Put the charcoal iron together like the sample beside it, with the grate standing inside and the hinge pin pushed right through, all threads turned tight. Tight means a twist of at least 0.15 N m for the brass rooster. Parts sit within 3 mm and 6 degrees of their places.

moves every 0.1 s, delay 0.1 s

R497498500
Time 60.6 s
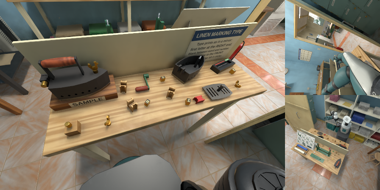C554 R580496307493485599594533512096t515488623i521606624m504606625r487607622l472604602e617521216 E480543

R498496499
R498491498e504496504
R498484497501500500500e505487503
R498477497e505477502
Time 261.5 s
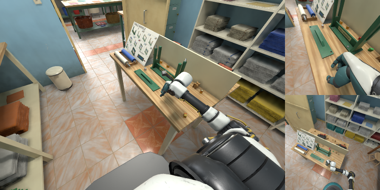C548 R536639380457589489521522595017t515524624i515570626m506543574r490540566l479539560e592604290 E471547

R503497506498480503500
R506497504498480503500
R508498501498480504500
R509498498498481504500
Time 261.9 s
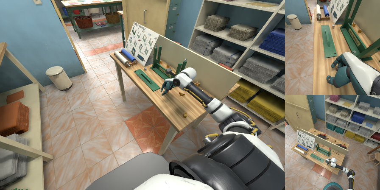C548 R538639382458586472489526596017t515524624i515570626m506543574r490540566l479539560e593596296 E471547

R511498496499481505500
R512498493499481505500
R514499491499481505500
R515500488499481506500
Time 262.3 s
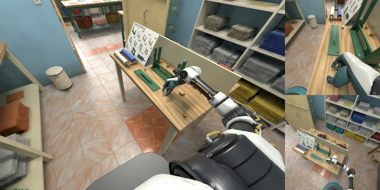C548 R543639380461583461466526590017t515524624i515570626m506543574r490540566l479539560e595592299 E471547

R517499486499481506500
R518499483499481506500
R519498481500481507500
R519498480500481508500
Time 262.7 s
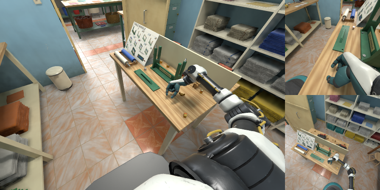C548 R550639373466580450441523578017t515524624i515570626m506543574r490540566l479539560e596588300 E471547

R520497479500482508500
R521497479501482508500
R523497477501482509500
R523497476501481509500
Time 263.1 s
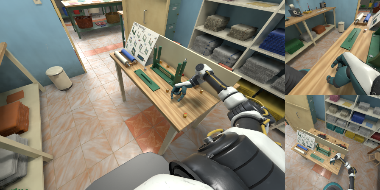C548 R559638365470577443421515560017t515524624i515570626m506543574r490540566l479539560e597585301 E471547

R524496476501482508500
R524497476501482508500
R521502475500484507500
R515507475500487506500
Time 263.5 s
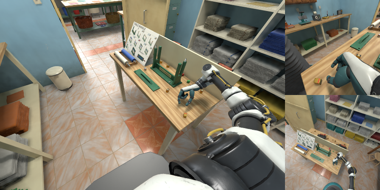C548 R569638356476574437408503539017t515524624i515570626m506543574r490540566l479539560e598584301 E471547

R507511478
R500512482
R497508489
hold
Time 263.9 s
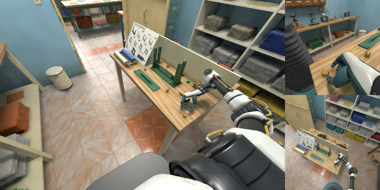C548 R572643348479573435405500531017t515524624i515570626m506543574r490540566l479539560e599584299 E471547

hold
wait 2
R499498498500499500500
hold
R499497498
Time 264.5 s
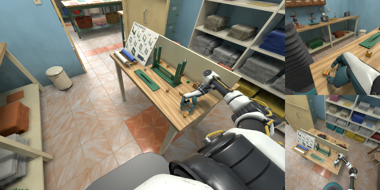C548 R571643348479573435405500530017t515524624i515570626m506543574r490540566l479539560e599585299 E471547

hold
hold
hold
R498503495
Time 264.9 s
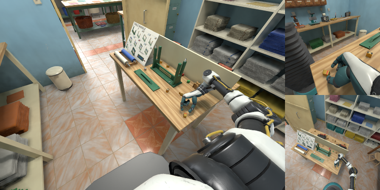C548 R571643347479573435405500530017t515524624i515570626m506543574r490540566l479539560e599584299 E471547

R497506491
R497508489
R497507490500500499500
R497507491
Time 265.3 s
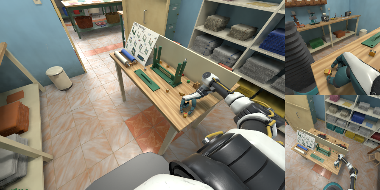C548 R571646345480573435405500530017t515524624i515570626m506543574r490540566l479539560e601584297 E471547

R497505493
R498503495
hold
hold
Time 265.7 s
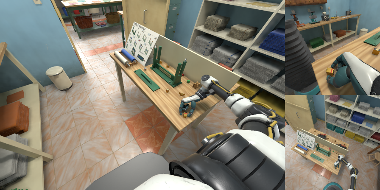C548 R570649342480573435405501530017t515524624i515570626m506543574r490540566l479539560e601584296 E471547

hold
Rt500505500i500495500
hold
Rt500505500i500494500
Rt500504500i500494500
Rt500504500i500494500
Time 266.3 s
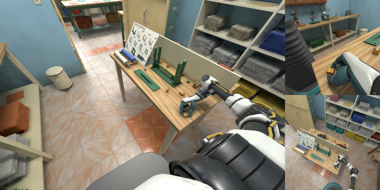C548 R570649342480573435405501530010t515529624i515565626m506543574r490540566l479539560e601584296 E471547

Rt500504500i501494500
Rt500504500i501494500
Rt500503499i501496499l500500499
Rt501508498i501492497m500500498r500500498l500500498
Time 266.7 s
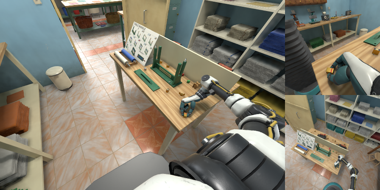C548 R570649342480573435405501530005t515532625i516560626m506543574r490540566l479539560e601584296 E471547

R499498499t501512496i502488495m500500497r500500497l500500497
R499493499t501512496m500500497r500500497
R499483499t501514496i502488496m500500497r500500497l501500497
R500477503502501499500m500500497r500500497
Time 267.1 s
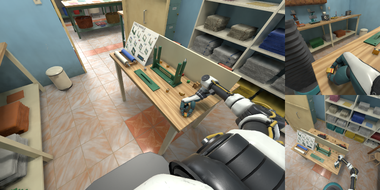C548 R570648342480573435405501530003t515532624i516558625m506544571r490540563l479539557e602584295 E471547

R502476509504502496500m500500497r500500497l501501498
R503480517507503492500t502512496i502487495m500500497r500500497l500500498
R504485524509505488500
R504488529510505486500m500500497r500501497l500500498
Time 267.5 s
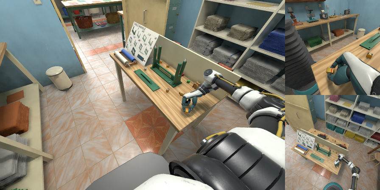C548 R571640347483577439405504532003t515533624i516559626m507544568r490540560l479540554e605573297 E471547

R505489530510505485500
R504490530510506485500i502488496m500500497l500501498
R504490531511506484500
R503489531512506484500m500501498r499501499l500501499
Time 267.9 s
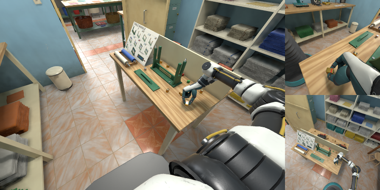C548 R574637359495587451410518541003t515532624i516558625m507544565r491541557l479540552e605569299 E471547

R503489531512506485500
R505489529513506486500
R506490528513506487500r500502499l500501500
R508492527514506487500
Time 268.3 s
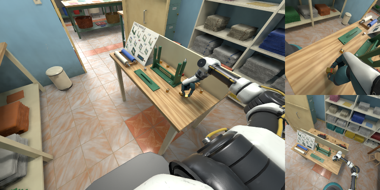C548 R576634373511593465419529552004t515533624i517559626m507545563r490541556l478541551e604572300 E471547

R509495525514507487500
R511496523514506486500
R512499520513506486500
R513502517514506487500
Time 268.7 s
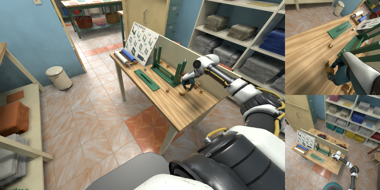C548 R582632385528595483432532566004t515533624i517559626m507545563r490543556l478542551e602577300 E471547

R514504515514506487500
R515505513515505487500
R513507511515505488500
R512507509516504489500
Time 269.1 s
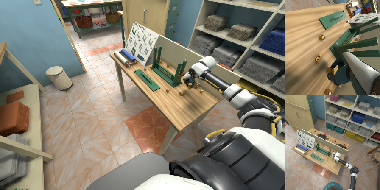C548 R588634392544590499443529577004t515533624i517559626m507545563r490543556l478542551e602580297 E471547

R509507508517503491500
R506506507518502491500t502513497
R503506505518502492500
R501505504518502493500
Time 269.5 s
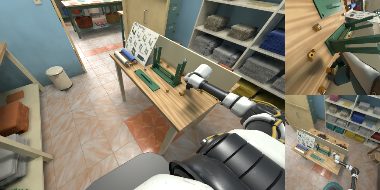C548 R592637396554583514449519584004t515533624i517559626m507545563r490543556l478542551e603582294 E471547

R501505503517501494500
R502507501514501494500
R503509500511501494500
R503512500507501496500
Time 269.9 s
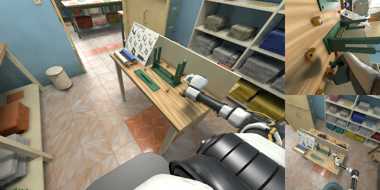C548 R593639399561573531452503588004t516533625i517559626m507545563r490543556l478542551e602591288 E471547

R501514500503501498500
R499511499
R499505499500500499500
hold
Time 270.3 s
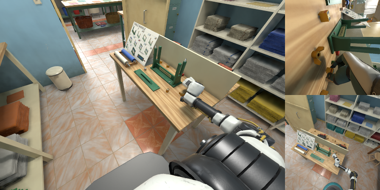C548 R594645399564569534454500589004t516533625i517559626m507545563r490543556l478542551e597600285 E471547

hold
hold
R499499499501501500500
R499501500
R499502500501502501500
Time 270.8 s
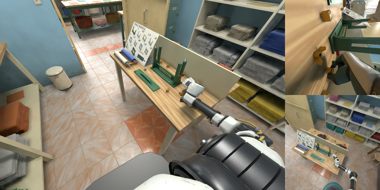C548 R594645399565568534454500589004t516533625i517559626m507545563r490543556l478542551e597600285 E471547

R500502500
R500501499501502501500
R499501499
R499500499
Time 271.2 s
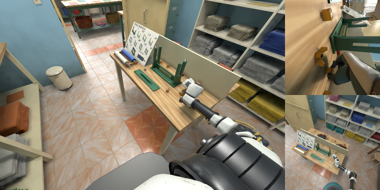C548 R595647399565569533456498590004t516533625i517559626m507545563r490543556l478542551e595602285 E471547

Rt503513496i501487496
hold
hold
hold
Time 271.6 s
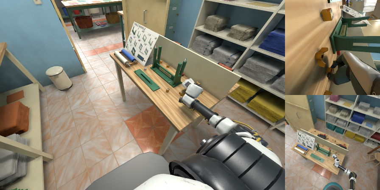C548 R595647399565569533456498590004t516533625i516559626m507545563r490543556l478542551e595603285 E471547

Rt501509497i501490497
Rt500503499i500497499
Rt500499500i500501500
Rt500497500i499503500
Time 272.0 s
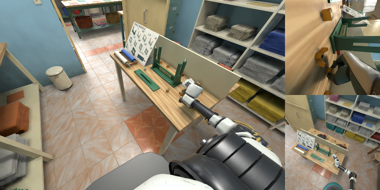C548 R595647399565569533456498590005t516533624i515560626m507545563r490543556l478542551e595603285 E471547

Rt500495500i499505500
Rt500490500i500511499m500499505r500498504l501498503
Rt500494500i500508499m500499504l500499503
Rt499497500i500504500m500499508r500498507l500499504
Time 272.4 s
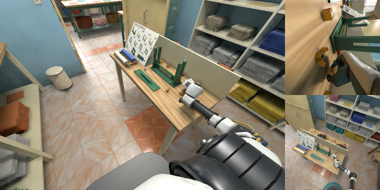C548 R595648399565569533456498590016t516525625i515568626m507544565r490542558l478541553e595603285 E471547

Rm500500506r500500504l500499502
Ri500499500m500500506r500500502l500500502
Rm500500502r500500502l501498503
Rm499500502r500499503
R499498499r500500502l501499503
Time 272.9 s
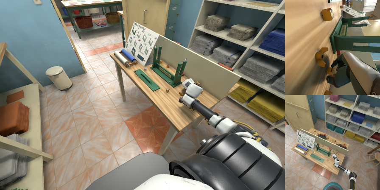C548 R595647399565569533456498590017t515524625i515569625m507543573r490541563l478539557e595603285 E471547

R495495497r500500502
R492490495
R488486493
R486483492t500494500i500506500
